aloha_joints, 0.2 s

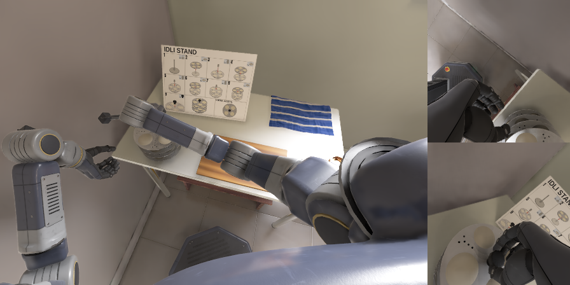R joints -16 47 -37 66 -5 -85 58, 573 59 153, 1 0 -100, 99 -17 1, 22, tips 14 29 123, 22 66 125, 4 67 125, -12 62 121, -28 64 109. L joints 49 30 -50 107 34 -109 149, 475 207 182, 56 -56 -61, 38 -48 79, 27, tips 15 -26 125, 21 -68 125, 4 -67 125, -12 -68 122, -28 -70 109. Torso joints 643. Base. Camera 97 -22 710, 50 -17 -85, -32 -95 0
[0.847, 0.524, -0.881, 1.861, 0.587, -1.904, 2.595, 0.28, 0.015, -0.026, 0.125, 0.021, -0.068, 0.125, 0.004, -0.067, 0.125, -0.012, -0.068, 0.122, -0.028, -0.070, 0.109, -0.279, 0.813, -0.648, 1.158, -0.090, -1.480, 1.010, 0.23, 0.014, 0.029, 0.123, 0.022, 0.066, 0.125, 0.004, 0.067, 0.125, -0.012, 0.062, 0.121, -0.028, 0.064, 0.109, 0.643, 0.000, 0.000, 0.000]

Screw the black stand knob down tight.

[0.844, 0.528, -0.880, 1.857, 0.589, -1.903, 2.596, 0.27, 0.015, -0.026, 0.125, 0.021, -0.067, 0.125, 0.004, -0.067, 0.125, -0.012, -0.067, 0.121, -0.028, -0.069, 0.109, -0.344, 0.851, -0.622, 1.061, -0.140, -1.545, 1.167, 0.08, 0.019, 0.059, 0.111, 0.020, 0.050, 0.119, 0.004, 0.056, 0.121, -0.012, 0.062, 0.121, -0.028, 0.064, 0.109, 0.643, 0.000, 0.000, 0.000]
